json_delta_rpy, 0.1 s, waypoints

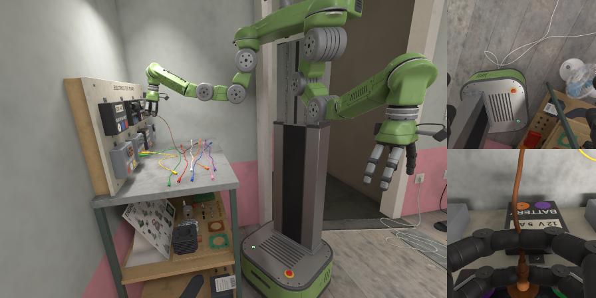R 476 -593 1078, 20 -12 -97, 50 87 0, 0, tips 19 -6 129, 18 3 129, -18 11 129, -18 -10 129. L 238 479 951, 0 -1 -100, 99 -14 0, 126, tips 18 74 147, 18 -74 147, -18 -74 147, -18 74 147. Base. Camera 876 598 1199, -58 -76 -28, -78 62 -7

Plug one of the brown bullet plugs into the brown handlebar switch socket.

{"right": {"position": {"x": 6.7, "y": -3.6, "z": 4.0}, "rotation": {"roll": -0.5, "pitch": -0.3, "yaw": 0.4}, "thumb": {"thumb_x": -0.1, "thumb_y": 16.9, "thumb_z": -13.0}, "index": {"index_x": 0.0, "index_y": -25.4, "index_z": -20.2}, "middle": {"middle_x": 0.0, "middle_y": -26.0, "middle_z": -20.2}, "ring": {"ring_x": 0.0, "ring_y": 24.8, "ring_z": -19.8}}, "left": {"position": {"x": 2.2, "y": -1.5, "z": 0.1}, "rotation": {"roll": 0.2, "pitch": 0.1, "yaw": -0.4}}, "base": {"forward": 0.3, "left": -0.1, "turn_left": 0.1}}
